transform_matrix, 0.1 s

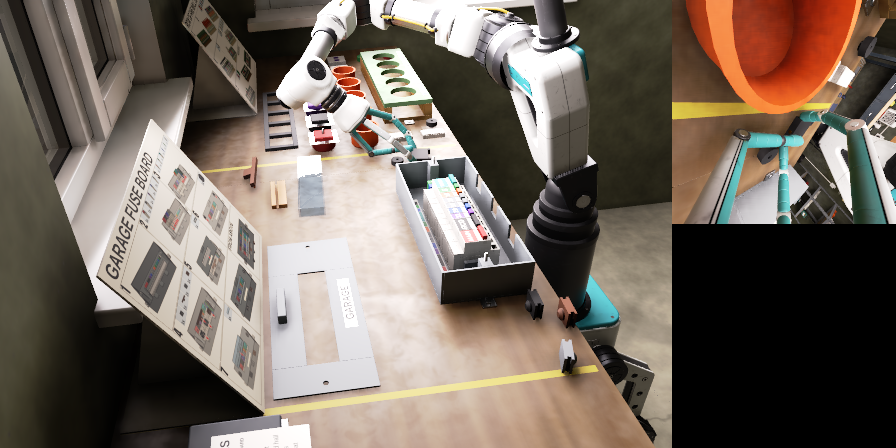R 359 -100 0, -72 16 -68, -66 14 73, 50, tips 0 25 182, 30 17 200, -30 16 200. Base. Camera 633 1120 666, -7 -83 -56, -99 12 -6
matrix: -0.214 -0.665 -0.716 0.359 -0.977 0.144 0.158 -0.100 -0.002 0.733 -0.680 0.000; gripper: 0.050; thumb: 0.000 0.025 0.182; index: 0.030 0.017 0.200; middle: -0.030 0.016 0.200
base: 0.000 0.000 0.000

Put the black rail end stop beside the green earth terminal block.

matrix: -0.214 -0.666 -0.715 0.359 -0.977 0.144 0.158 -0.100 -0.002 0.732 -0.681 0.025; gripper: 0.034; thumb: 0.000 0.026 0.182; index: 0.019 0.013 0.198; middle: -0.018 0.013 0.198
